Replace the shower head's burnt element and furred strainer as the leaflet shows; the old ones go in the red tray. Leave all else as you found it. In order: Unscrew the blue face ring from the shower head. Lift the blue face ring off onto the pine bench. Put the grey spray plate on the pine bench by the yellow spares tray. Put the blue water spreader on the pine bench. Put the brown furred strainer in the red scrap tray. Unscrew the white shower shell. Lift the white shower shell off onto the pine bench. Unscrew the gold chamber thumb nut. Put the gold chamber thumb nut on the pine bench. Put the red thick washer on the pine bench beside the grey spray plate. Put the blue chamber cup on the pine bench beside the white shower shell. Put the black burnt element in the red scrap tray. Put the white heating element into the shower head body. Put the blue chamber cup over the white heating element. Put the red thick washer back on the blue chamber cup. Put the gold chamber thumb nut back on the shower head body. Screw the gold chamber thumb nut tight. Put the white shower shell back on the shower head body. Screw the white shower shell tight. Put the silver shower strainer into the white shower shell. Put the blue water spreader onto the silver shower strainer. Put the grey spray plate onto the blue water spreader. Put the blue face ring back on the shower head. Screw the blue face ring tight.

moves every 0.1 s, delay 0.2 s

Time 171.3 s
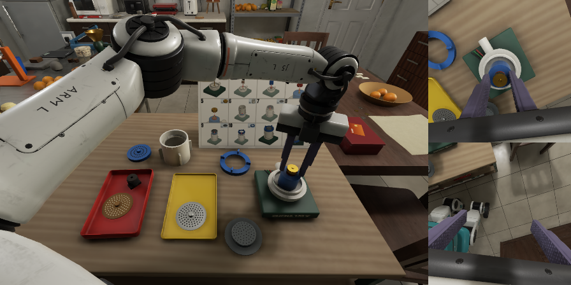C541 R597528243500600500589500455128e595479171 L551598336500600500596500472038e478521319 E527541

L500500500500441500500e503491496
L500500500500441500500
L500499500500445500500
L500500500500466500500
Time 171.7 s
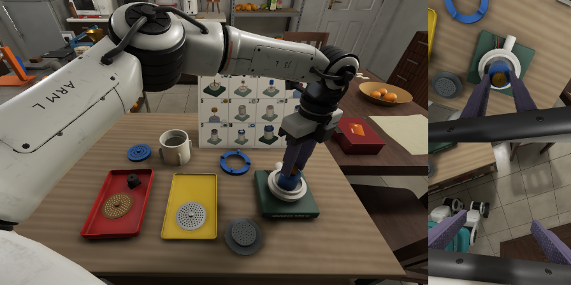C541 R597528243500600500589500455128e595478171 L551597336500600500582500557038e479518318 E527541

L500500500500488500500
L500500500
hold
L500500500500501500462
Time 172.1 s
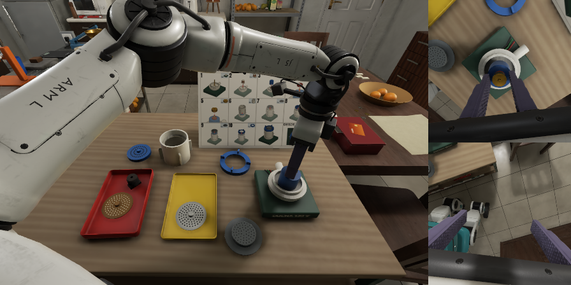C541 R597528243500600500589500455128e595479171 L551597336500600500551500586038e479516317 E527541

hold
hold
hold
hold
hold
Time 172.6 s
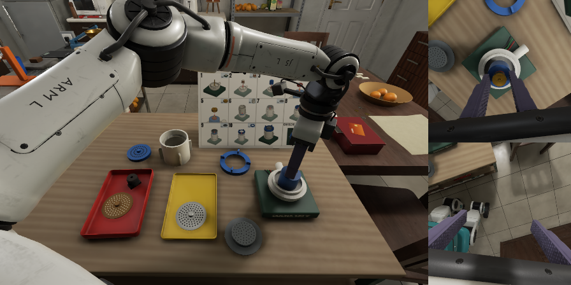C541 R597528243500600500589500455128e595478171 L551597336500600500552500585036e479516317 E527541

L500500500500504500500
L500501500500524500500
L500502500500546500500
L500502500500557500500
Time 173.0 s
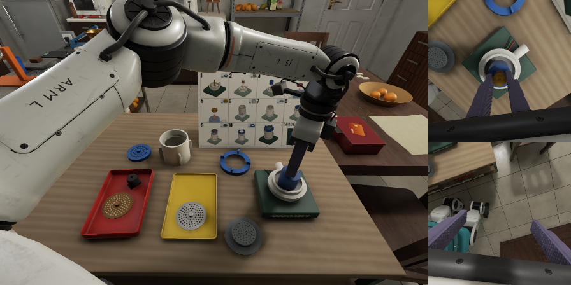C541 R597528243500600500589500455128e595479171 L551597336500600500554500584025e479516317 E527541

L500502500500559500500
L500502500500559500500
L500502500499559500500
L500502500499559500500
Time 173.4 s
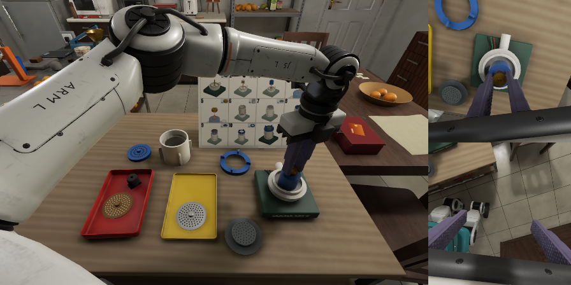C541 R597528243500600500589500455128e595479171 L551597336500600500598500521025e478519319 E527541

L500502500500559500500
L500502500500559500500
L500502500500559500500e499503501
L500502500500559500500
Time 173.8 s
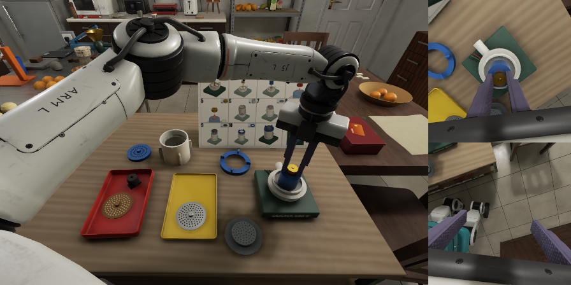C541 R597528243500600500589500455128e595479171 L551597336500600500578500437025e478522320 E527541

L500502500500559500500
L500502500500559500500
L500502500500559500500
L500502500500558500500
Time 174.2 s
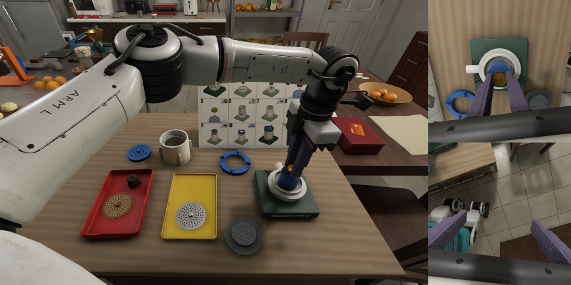C541 R597528243500600500589500455128e595479171 L551598336500600500500500400025e477523320 E527541

L500502500500558500500
L500502500500559500500
L500502500500559500500
L500502500500559500500
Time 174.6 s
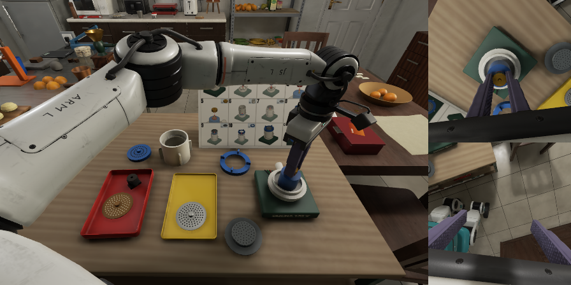C541 R597528243500600500589500455128e595479171 L551598336500600500422500437025e477526321 E527541

L500502500500559500500
L500502500500559500500
L500502500500556500500e501500500
L500502500500536500500
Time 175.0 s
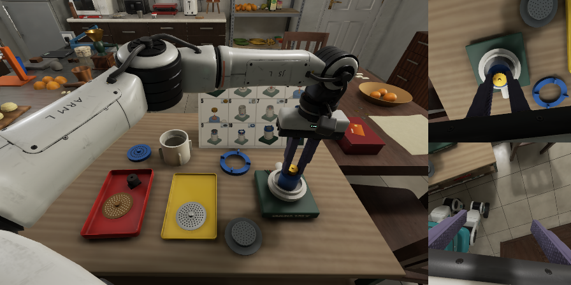C541 R597528243500600500589500455128e595479171 L551598336500600500402500521025e477528321 E527541

hold
hold
hold
L499501500500501501540
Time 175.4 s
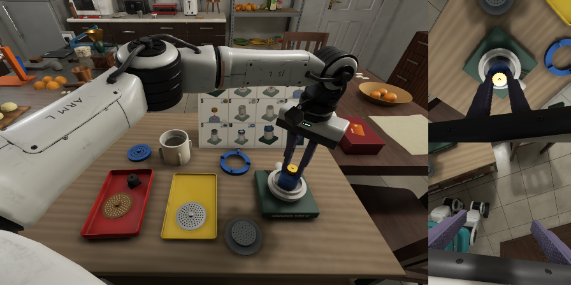C541 R597528243500600500589500455128e595479171 L551598336500600500426500567026e477527321 E527541

L499501500500501501540
L500501500500501500540
L500501500500501500540
L500500500500500500540
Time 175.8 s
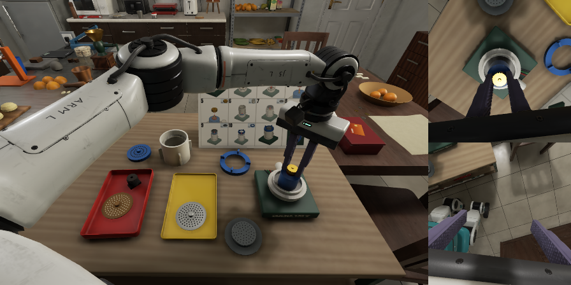C541 R597528243500600500589500455128e595479171 L551598336500600500426500567034e477527321 E527541

L500500500500500500540
L500500500500500500540
L500500500500500500540
L500500500500500500540
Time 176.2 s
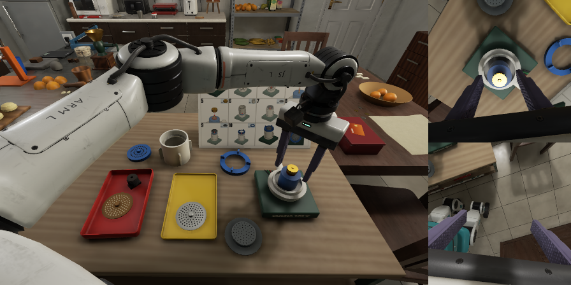C541 R597528243500600500589500455128e595479171 L551598336500600500427500568066e477528321 E527541

hold
hold
hold
L500496500
L500488500
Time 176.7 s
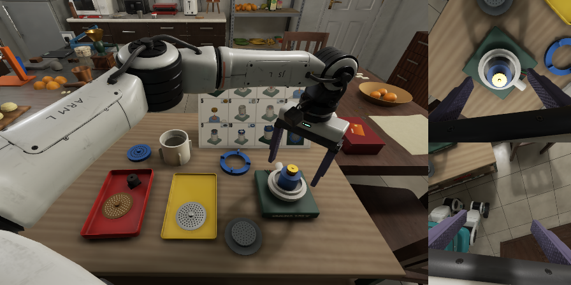C541 R597528243500600500589500455128e595479171 L551598336500600500427500568107e477528321 E527541

L494482503500491500500
L483481508500474500500
L472485514500460500500
L463493518500454500500
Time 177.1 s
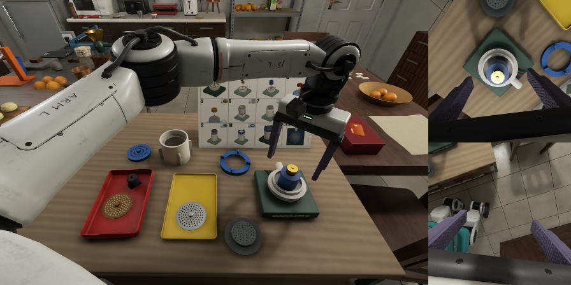C541 R597528243500600500589500455128e595479171 L548592337500600500420500559107e476525321 E527541

L459499520500451500500
L458502520499450500500
L458502520499450500500
L458502520499450501500e465495503
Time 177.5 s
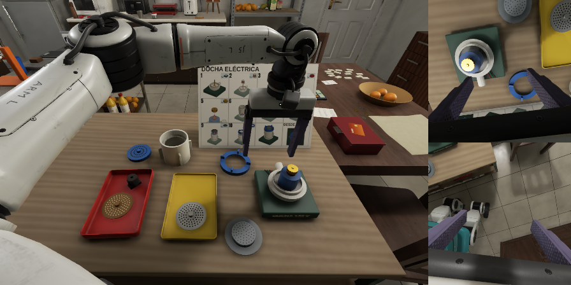C541 R597528243500600500589500455128e595479171 L533590345501600501400501493107e461522326 E527541

L459502519500450501500
L459502519500450501500
L458503520500450500500
L458503520500450500500
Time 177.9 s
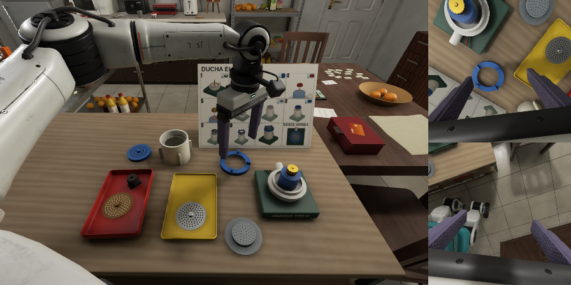C541 R597528243500600500589500455128e595479171 L514591353500600500433500426107e445520328 E527541

L459503520500450500500
L459503520499450500500e473498495
L458503520500450500500
L458502520500451501500
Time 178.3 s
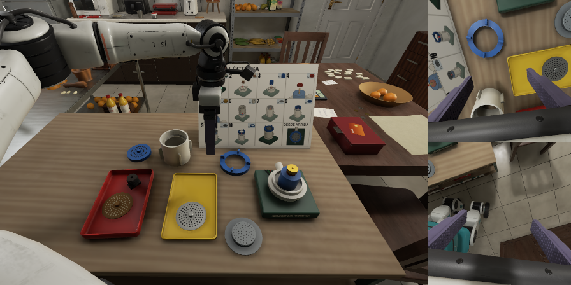C541 R597528243500600500589500455128e595479171 L496592362500600500503500400107e431521327 E527541

L459504520500451501500
L459505520500450500500
L462510518500453500500
L470516515500457501500
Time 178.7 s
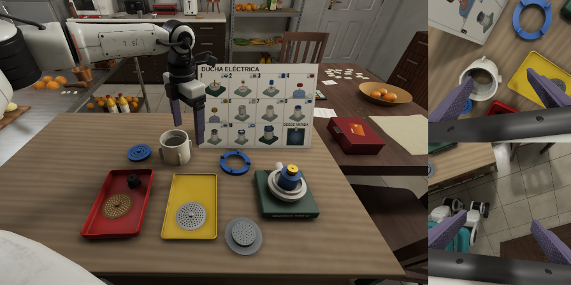C541 R597528243500600500589500455128e595479171 L478594371500600500571500430107e420521324 E527541

L481515510500469501500
L492507504500486501500
L498501501
hold
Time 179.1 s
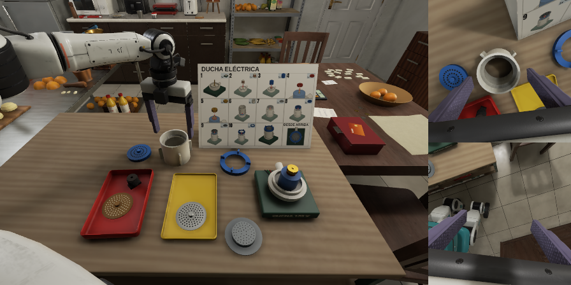C541 R597528243500600500589500455128e595479170 L466599376500600499597500477107e415524323 E527541

L500500500
L500506500e500497499
L500516500e499502499
L500521499
L500520499
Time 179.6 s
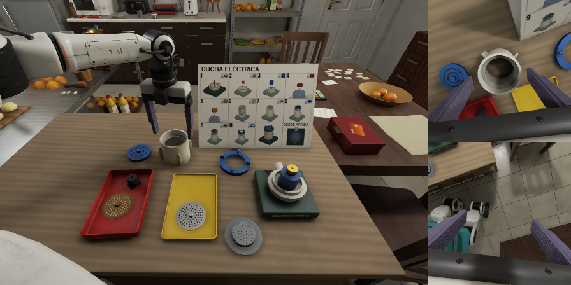C541 R597528243500600500589500455128e595479171 L466600377500600500598500478107e415524323 E527541

L500514500
hold
hold
hold
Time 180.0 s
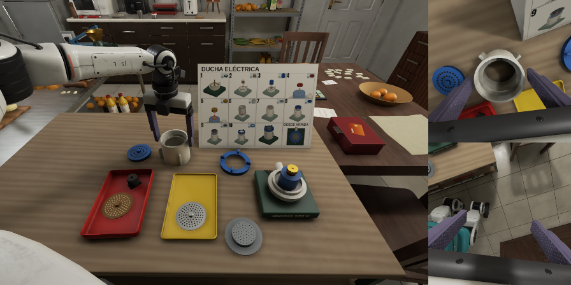C541 R597528243500600500589500455128e595479171 L466608376500600499597500478107e415527323 E527541

L500500500500500500460
L500500500500500500460
L500500500500500500460
L500500500500500500460
L500500500500500500490
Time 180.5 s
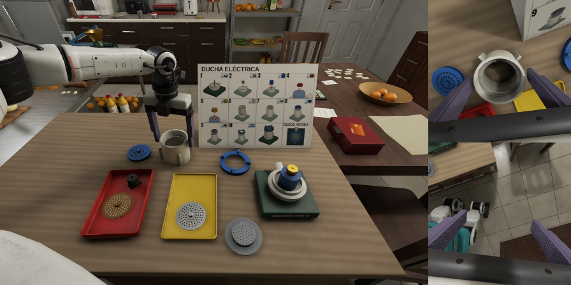C541 R597528243500600500589500455128e595479171 L466608377500600500597500478101e415527323 E527541

L500500500500500500490
L505494498500497500490
L514483493500493500500
L527474487501488500500
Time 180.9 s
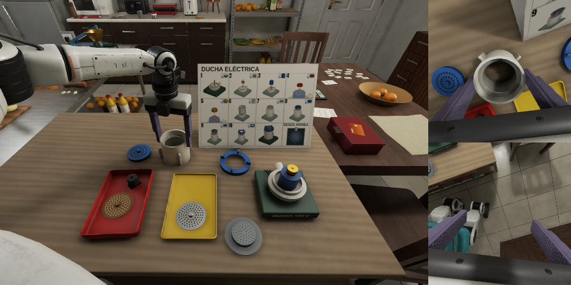C541 R597528243500600500589500455128e595479171 L466608376500600499598500478093e415527323 E527541

L539471482501485500500
L546473478500483500500
L549475477499482500500e528483504
L549476476499482500500e531482503
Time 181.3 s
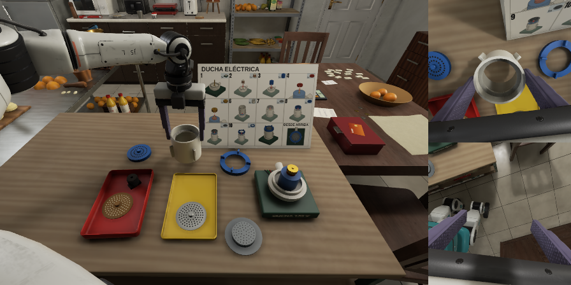C541 R597528243500600500589500455128e595479171 L480597370500600501600500497093e419523324 E527541

L549476476500482499500e532484502
L549476476500482499500e534485500
L549476476500482500500
L549476477500482500500
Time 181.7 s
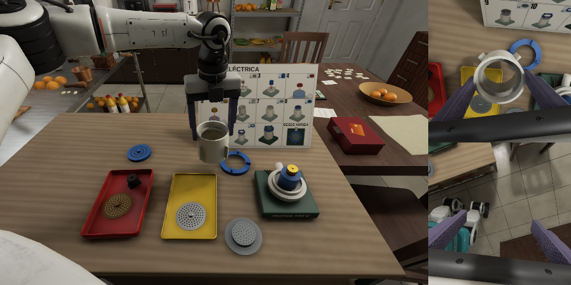C541 R597528243500600500589500455128e595478171 L501587360500600500597500525093e433515325 E527541

L549477477500482500500
L550478476500482499500
L551481475500482499500
L551486476500482500500
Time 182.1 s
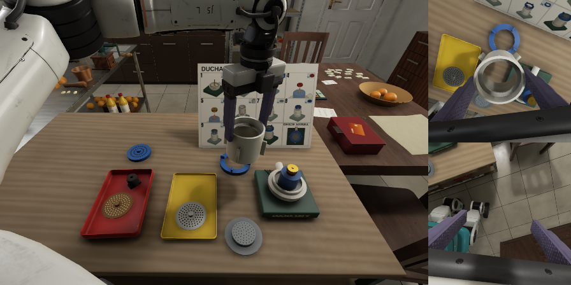C541 R597527243500600500589500455128e595478171 L523577349499600500586501551093e450509324 E527541

L549492477500483500500
L541501480500486499500
L529510486501489499500
L516511493501492499500
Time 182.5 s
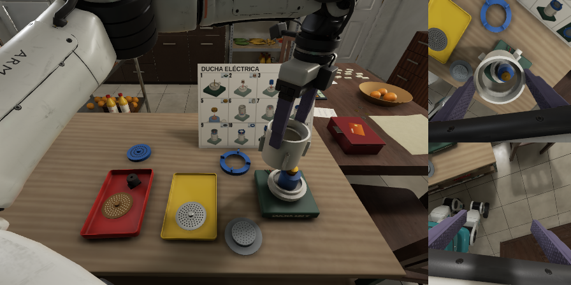C541 R597528243500600500589500455128e595478171 L544572339499600499570501572093e471507318 E527541

L506506498
hold
hold
hold
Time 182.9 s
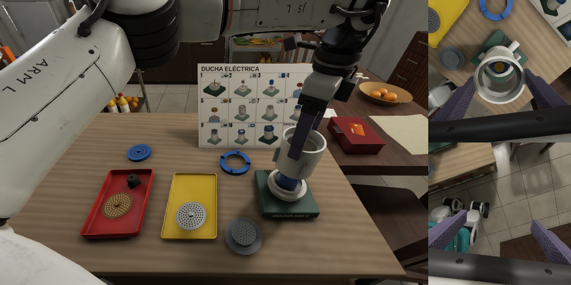C541 R597527243500600500589500455128e595478171 L551575336500600500563500578093e478509315 E527541

L500513500
L500526499
L500530499
L500526500
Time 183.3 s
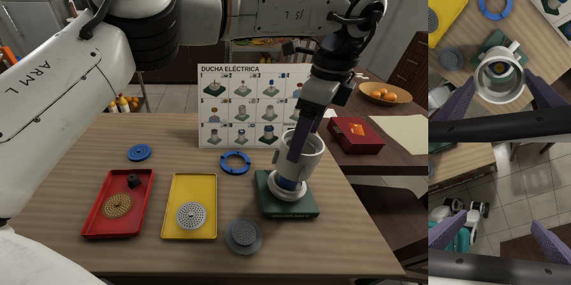C541 R597527243500600500589500455128e595479171 L551579336500600500563500578093e478509316 E527541

L500521500
L500515500
L500507500
hold
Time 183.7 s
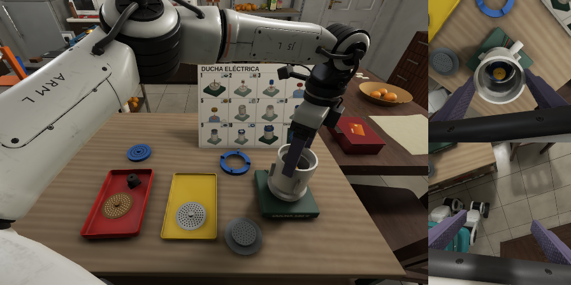C541 R597527243500600500589500455128e595479171 L551590335500600500563500578093e478514317 E527541

L500499500
hold
L500500500
L500502500
L500505500500504500500
L500504500500523500500
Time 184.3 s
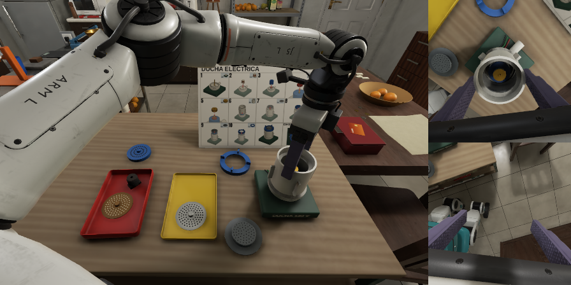C541 R597527243500600500589500455128e595479171 L551591336500600500563500578093e478515318 E527541

L500502500500544500500
L500502500500554500500
L500502500500556500500e499502501
L500502500500556500500
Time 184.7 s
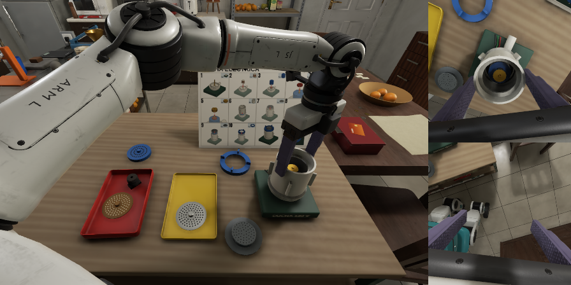C541 R597527243500600500589500455128e595479171 L551592336500600500590500543093e478517318 E527541

L500502500500556500500
L500502500500556500500
L500502500500556500500
L500502500500556500500
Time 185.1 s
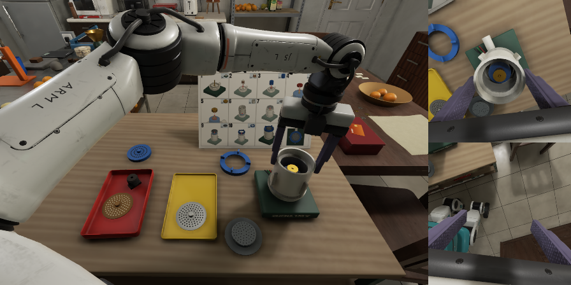C541 R597528243500600500589500455128e595479171 L551592336500600500592500461093e478519319 E527541

L500502500500555500500
L501502500500555500500
L501502500500556500500
L501502500500556500500
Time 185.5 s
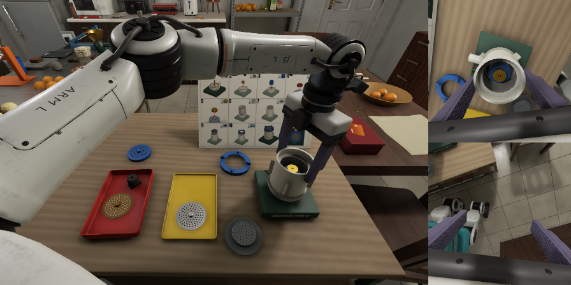C541 R597528243500600500589500455128e595479171 L551593336500600500532500405093e477521320 E527541

L500502500500556500500
L500502500500556500500
L501502500500555500500
L501502499500555500500
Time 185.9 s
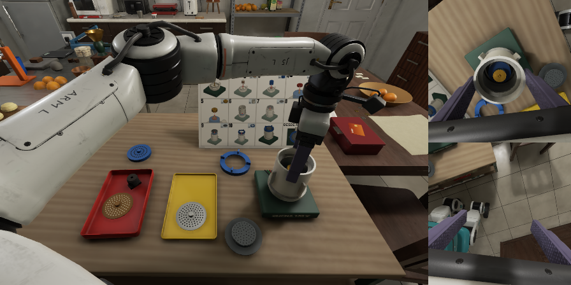C541 R597528243500600500589500455128e595479171 L551593336500600500450500413093e477524320 E527541

L500502499500556500500
L500502499500556500500
L500502499500552500500
L500502499500532500500
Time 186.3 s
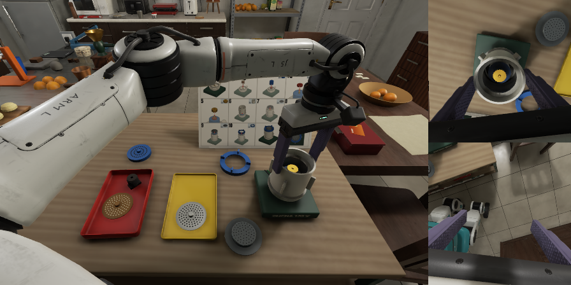C541 R597528243500600500589500455128e595479171 L551593336500600500402500479093e477525321 E527541

L500502499500511500500
hold
hold
L500502499500500500514
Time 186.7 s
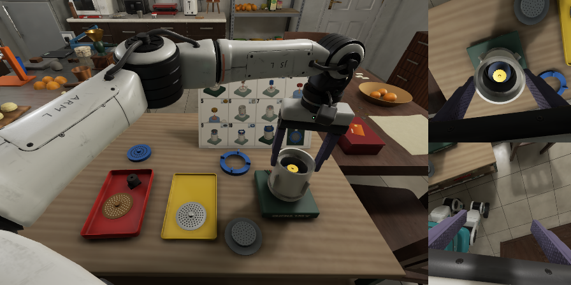C541 R597528243500600500589500455128e595479171 L551593336500600500402500518093e477526321 E527541

hold
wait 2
L500501500500496500500
L500500500500477500500e501495499
L500500500500457500500
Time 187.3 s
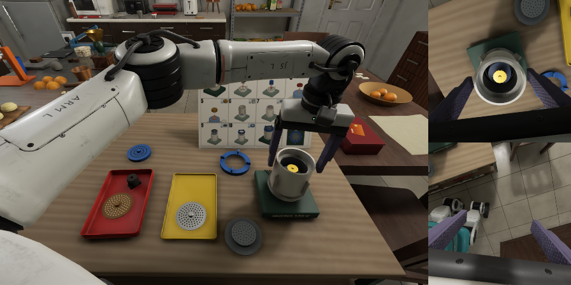C541 R597528243500600500589500455128e595479171 L551593335500600500402500518107e477526321 E527541

L500499501500448500500
L500499500500446500500
L500499500500446500500
L500500500500446500500
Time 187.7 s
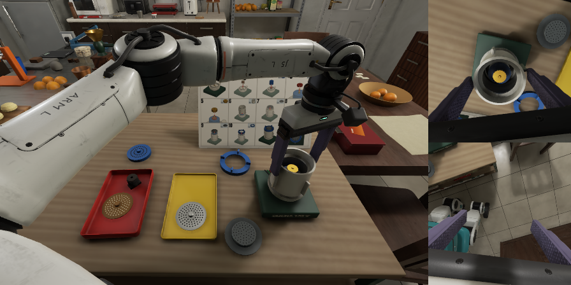C541 R597528243500600500589500455128e595479171 L551593336500600500410500456107e477525320 E527541

L500500500500446500500
L500500500500446500500
L500500500500447500500
L500499500500447500500
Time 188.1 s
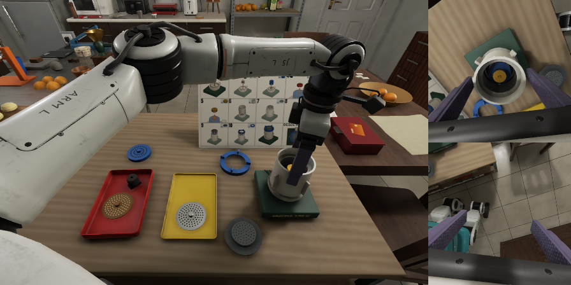C541 R597528243500600500589500455128e595479171 L551593336500600500472500404107e477524320 E527541

L500499500500446500500
L500500500500446500500e500492498
L500500500501446500500
L500500500501446500500
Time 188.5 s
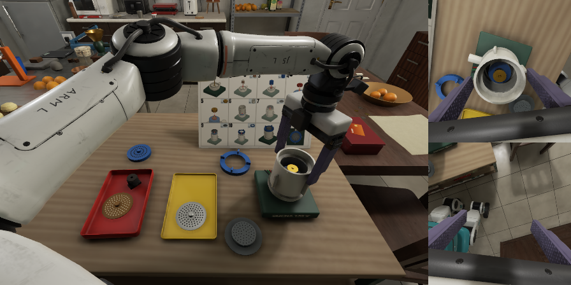C541 R597528243500600500589500455128e595479171 L551593336500600499551500414107e477522320 E527541

L500500499500447500500
L500500500500447500500
L500499500500446500500
L500499500500446500500
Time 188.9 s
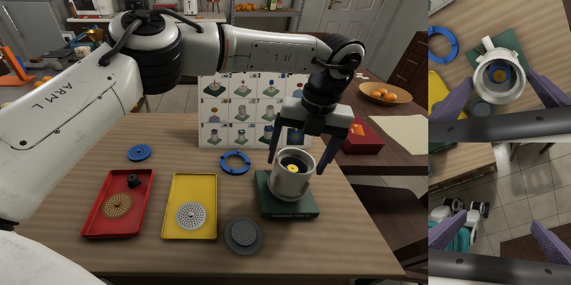C541 R597528243500600500589500455128e595479171 L551593336500600500597500478107e478519319 E527541

L500500500500446500500
L500500500500450500500
L500500500500469500500
L500500500500489500500
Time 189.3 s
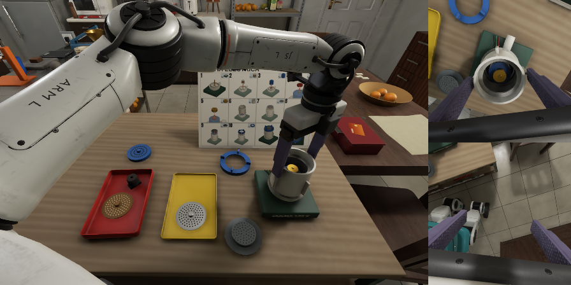C541 R597528243500600500589500455128e595479171 L551593336500600500583500556107e478517318 E527541

hold
hold
L500500500500501500460
L500500500500501500460
L500500500500500500460
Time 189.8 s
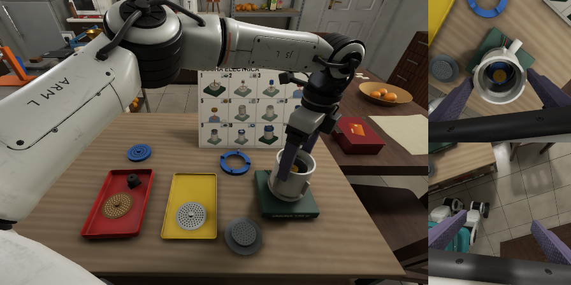C541 R597528243500600500589500455128e595479171 L551593336500600500571500570107e478516318 E527541

L500500500500500500460
L500500500500500500490
L500500500500500500490
L500500500500504500490
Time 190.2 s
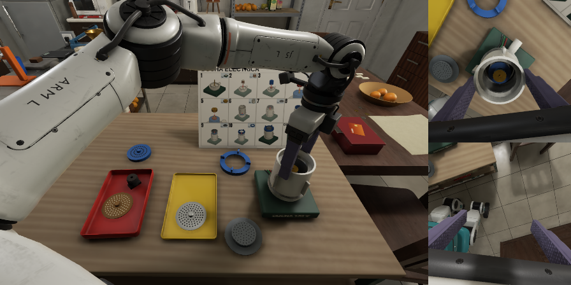C541 R597528243500600500589500455128e595479171 L551593336500600500572500570093e478516318 E527541

L500501500500523500500
L500502500500544500500
L500502500500554500500
L500502500500556500500
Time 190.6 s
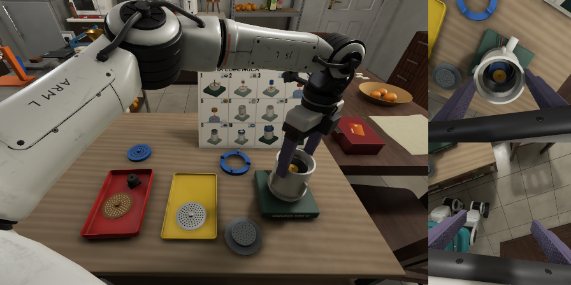C541 R597528243500600500589500455128e595479171 L551593336500600500586500551092e478517318 E527541

L500502500500556500500
L500502500500556500500
L500502500500556500500
L500502500500555500500
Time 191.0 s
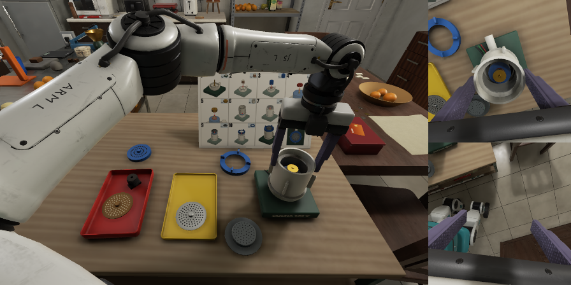C541 R597528243500600500589500455128e595479171 L551593336500600500595500470092e477520319 E527541

L500502500500555500500e500503501
L500502500500556500500
L500502500500556500500
L500502500500556500500
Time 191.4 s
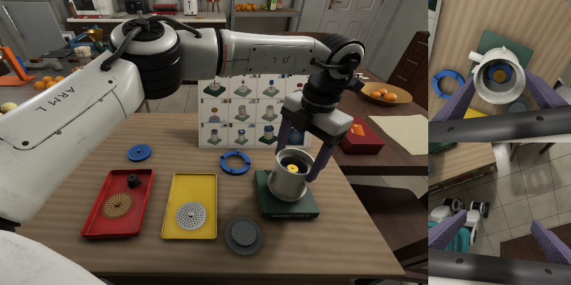C541 R597528243500600500589500455128e595479171 L551593336500600500541500409092e477522320 E527541

L500502500500556500500
L500502500500556500500
L500502500500556500500
L500502500500556500500
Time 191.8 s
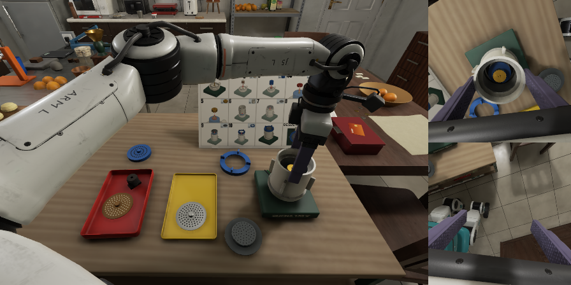C541 R597528243500600500589500455128e595479171 L551593336500600500459500409092e477524320 E527541

L500502500500555500500
L500502500500555500500
L500502500500556500500
L500502500500552500500
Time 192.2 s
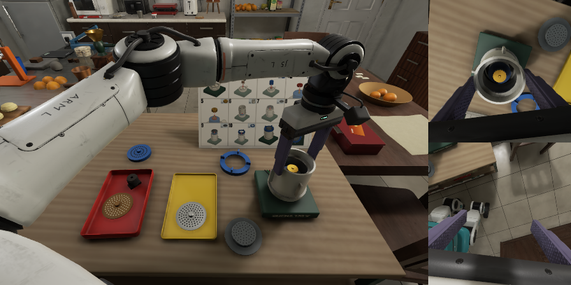C541 R597528243500600500589500455128e595479171 L551593336500600500405500470092e477525321 E527541

L500502500500532500500
L500502500500512500500
hold
hold
